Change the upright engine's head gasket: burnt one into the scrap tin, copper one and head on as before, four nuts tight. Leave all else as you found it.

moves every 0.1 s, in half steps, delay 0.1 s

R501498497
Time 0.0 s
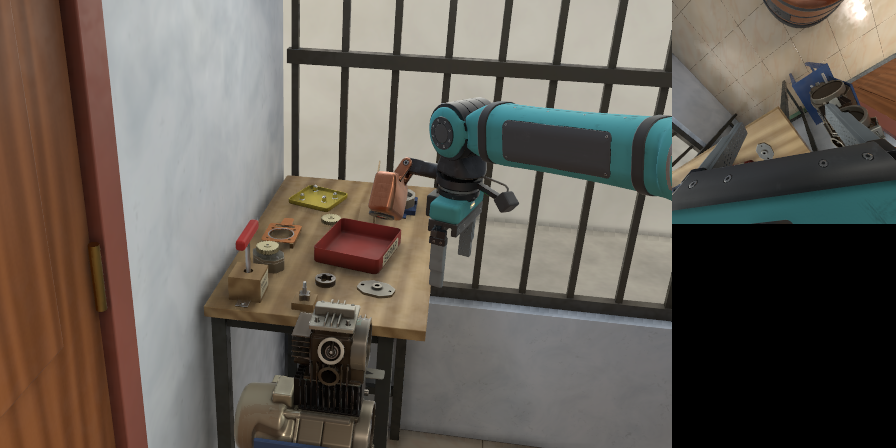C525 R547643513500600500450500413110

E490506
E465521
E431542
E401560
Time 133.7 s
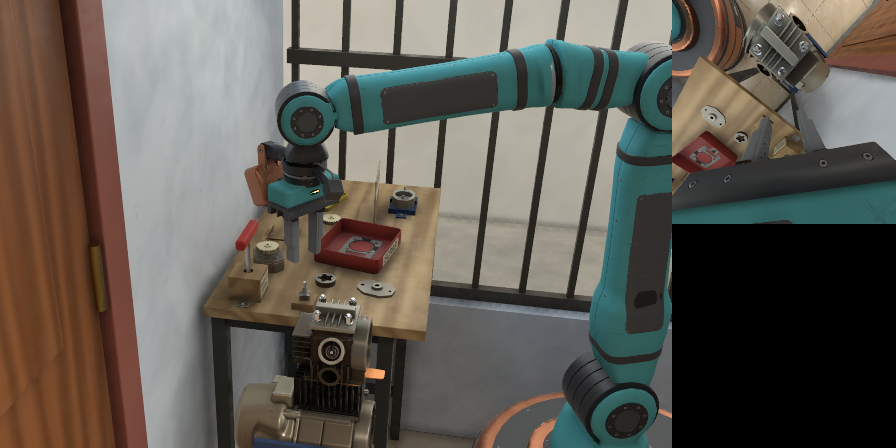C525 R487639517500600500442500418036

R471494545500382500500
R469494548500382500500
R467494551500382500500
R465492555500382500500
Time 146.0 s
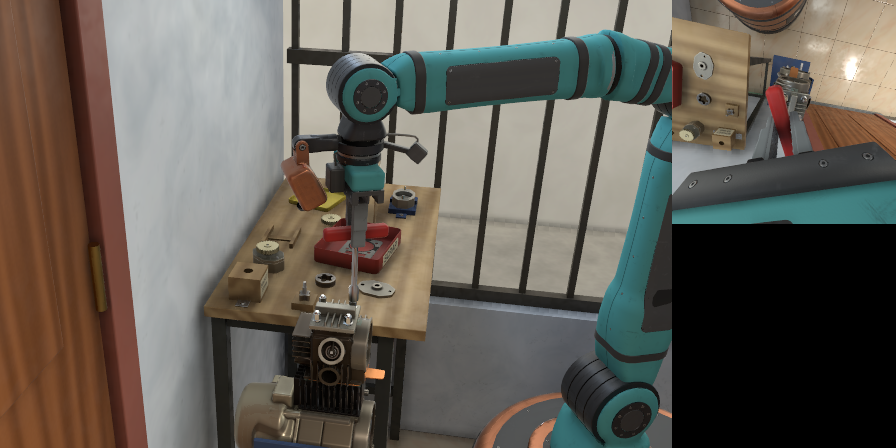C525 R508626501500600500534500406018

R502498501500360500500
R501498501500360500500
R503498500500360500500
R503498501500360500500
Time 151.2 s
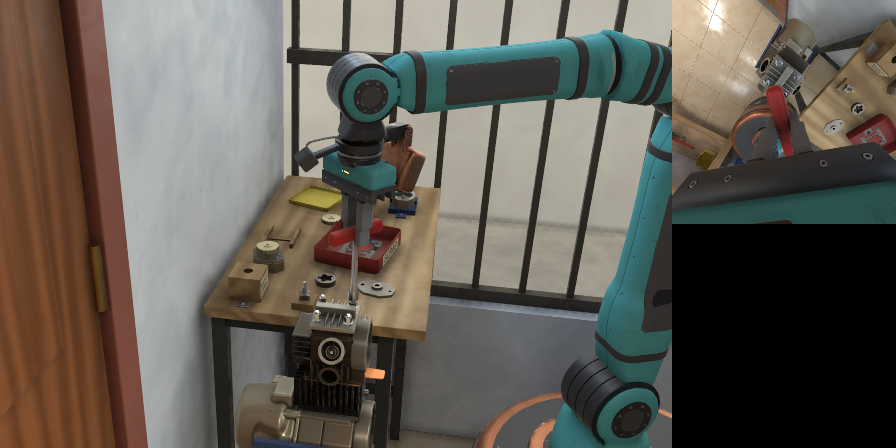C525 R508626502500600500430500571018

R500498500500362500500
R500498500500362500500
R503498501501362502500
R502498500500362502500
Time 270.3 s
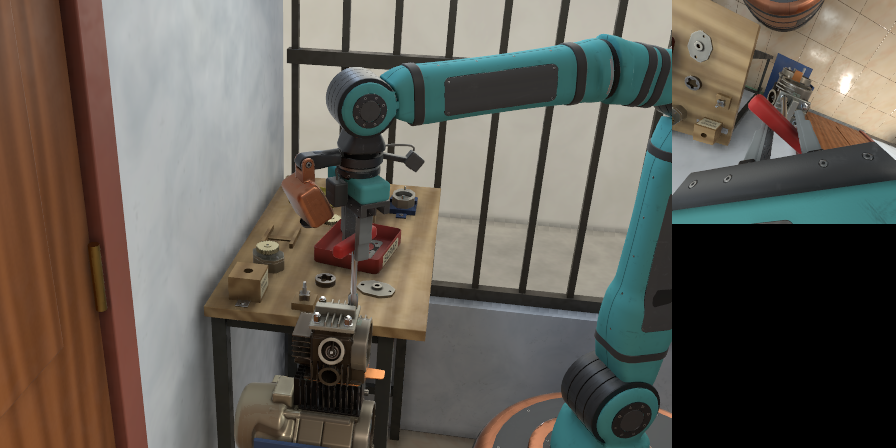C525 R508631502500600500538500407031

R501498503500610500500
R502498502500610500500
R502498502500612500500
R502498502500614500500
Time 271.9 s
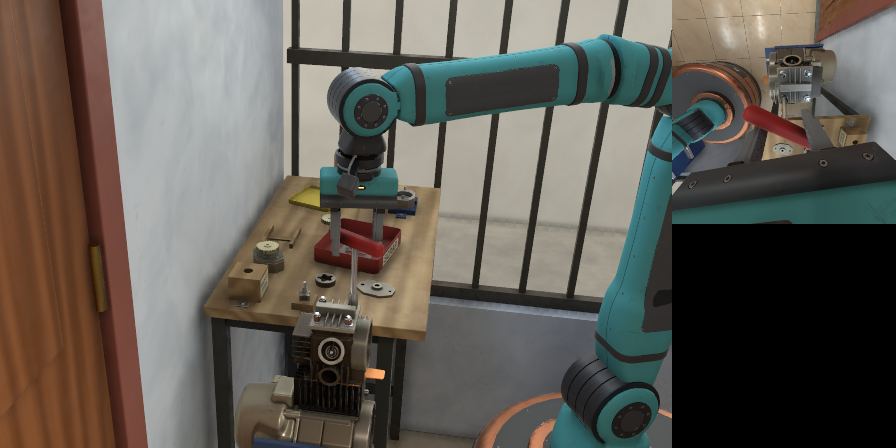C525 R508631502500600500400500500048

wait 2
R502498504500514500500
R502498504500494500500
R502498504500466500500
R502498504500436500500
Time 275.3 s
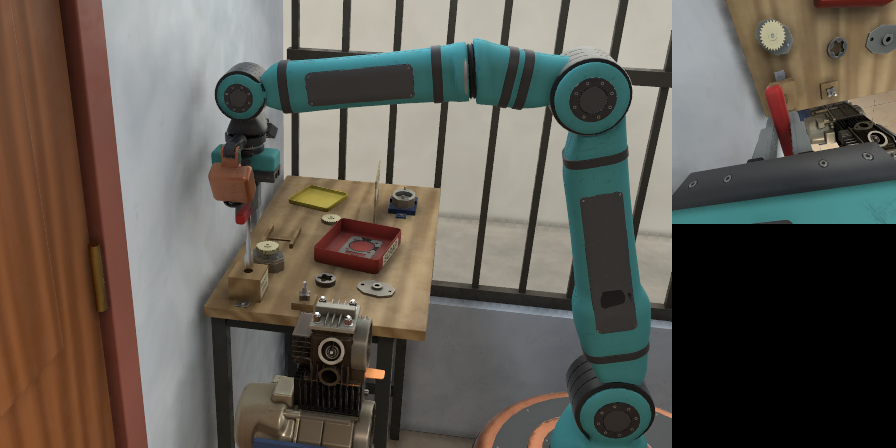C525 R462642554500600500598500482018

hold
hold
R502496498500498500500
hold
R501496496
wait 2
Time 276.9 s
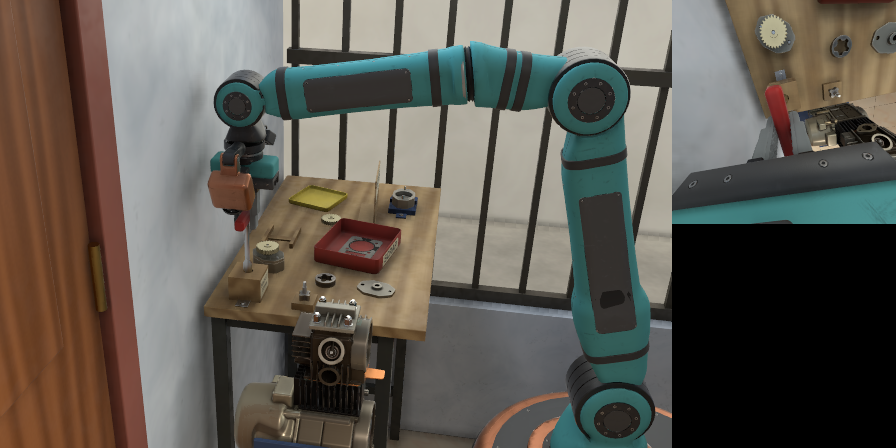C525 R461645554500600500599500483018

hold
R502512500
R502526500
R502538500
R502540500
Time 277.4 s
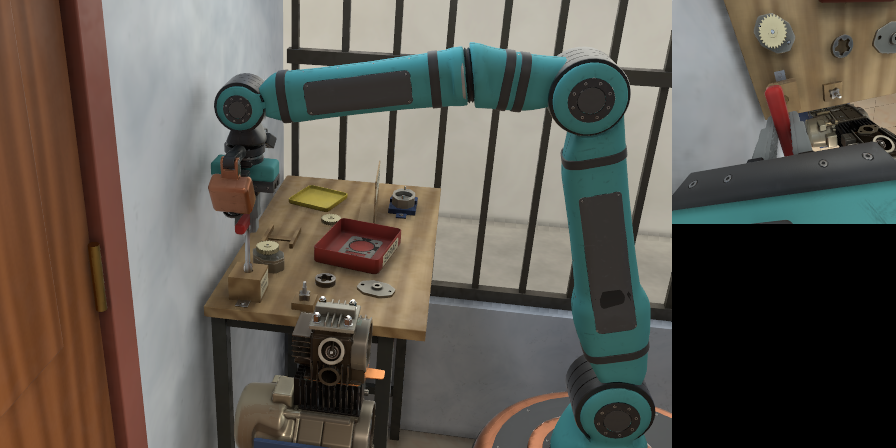C525 R461647554500600500599500483018

R502532500
R502524500
hold
hold
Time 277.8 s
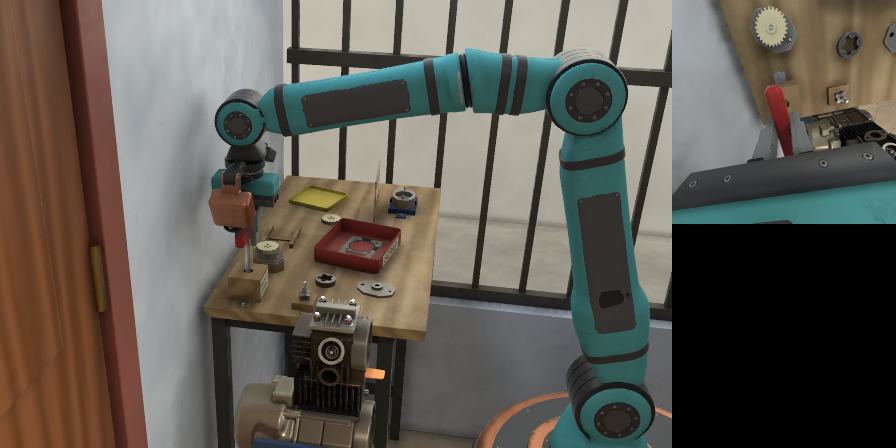C525 R461653554500600500599500483018

hold
R502498500500500500520
hold
hold
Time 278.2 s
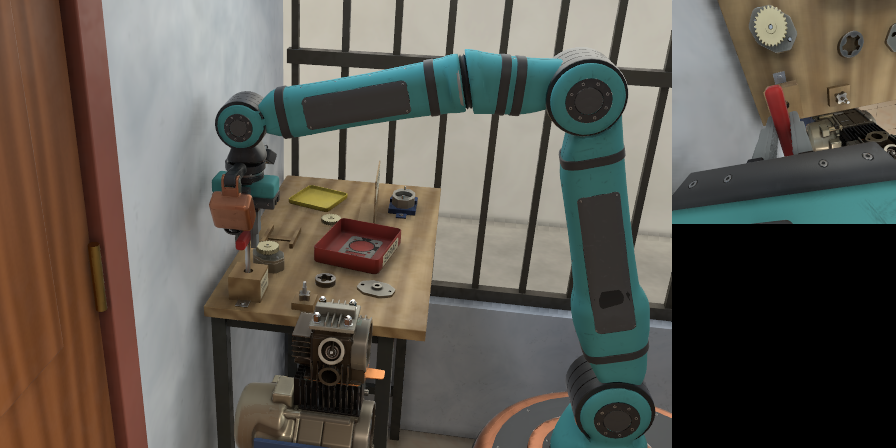C525 R461654554500600500599500483032

hold
R502494500
R502468500
R502436500500500500540
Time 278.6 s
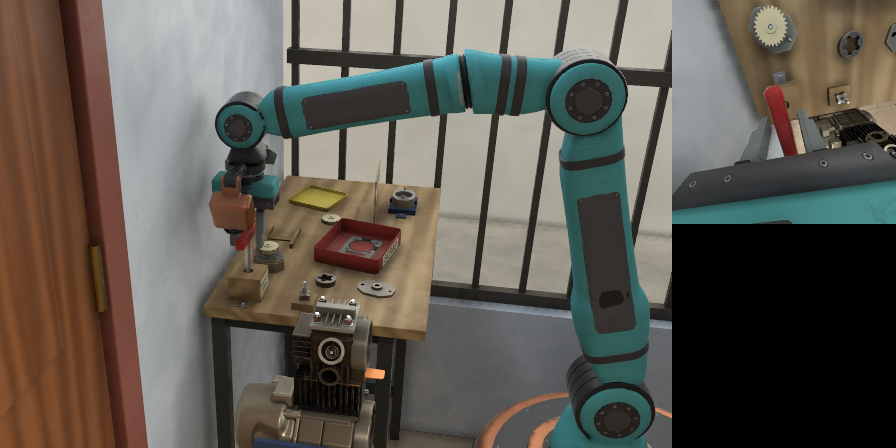C525 R461654554500600500599500483038

R502402500500500500540
R502386500500500500540
R502386498500500500540
R502398498500500500531
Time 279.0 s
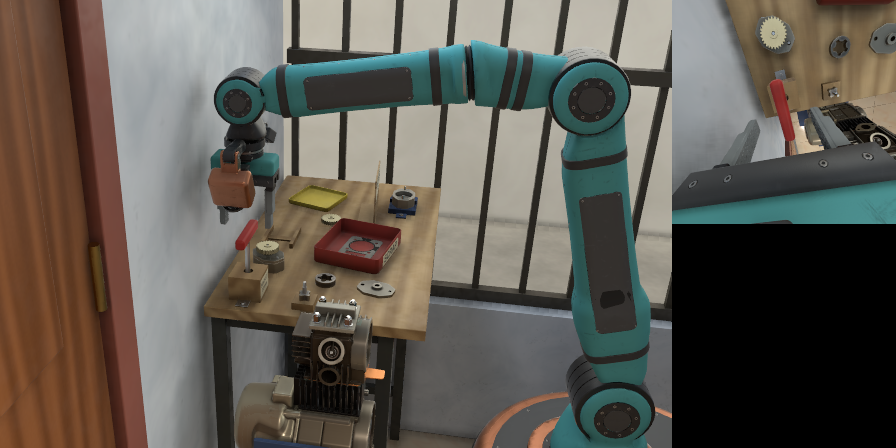C525 R461641554500600500599500483079

R502430498
hold
R502488500
hold
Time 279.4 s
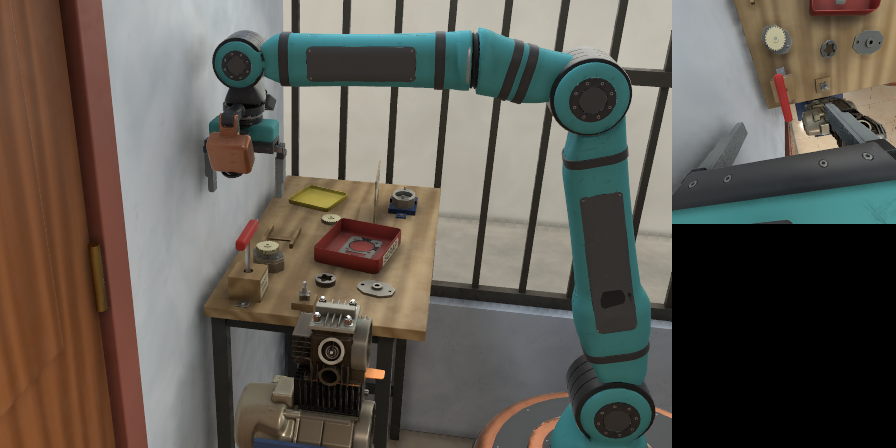C525 R461628553500600500599500483110

hold
hold
hold
hold
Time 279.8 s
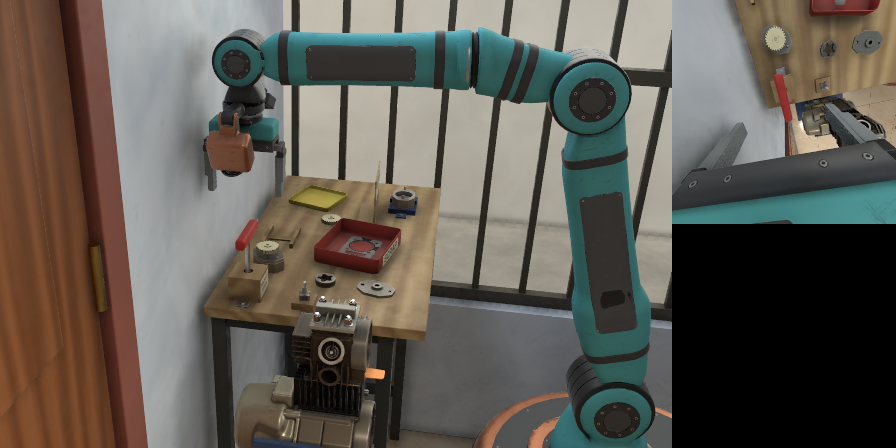C525 R461628554500600500599500483110

hold
hold
hold
hold
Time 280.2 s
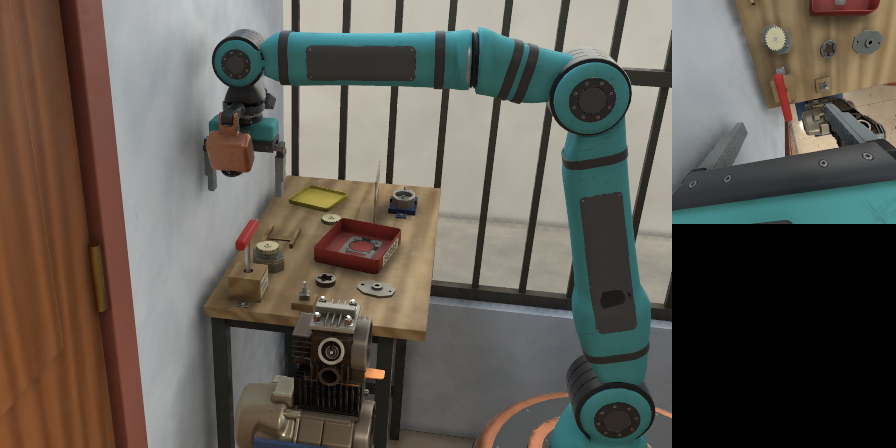C525 R461628554500600500599500483110

hold
hold
hold
hold
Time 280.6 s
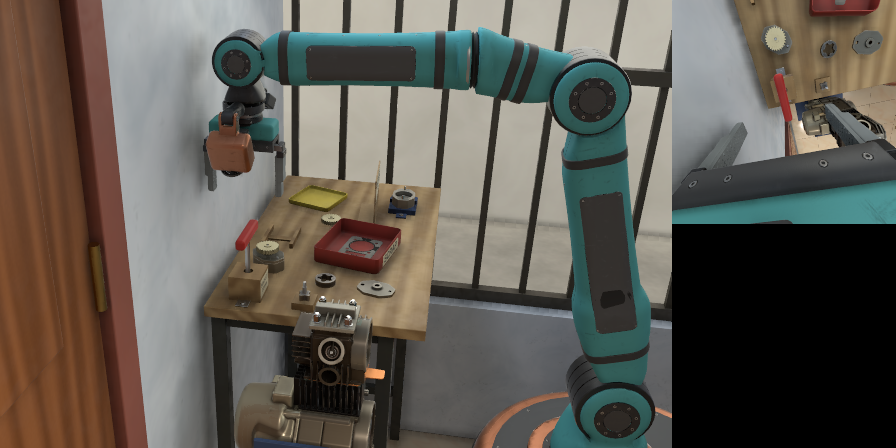C525 R461628554500600500599500483110

done
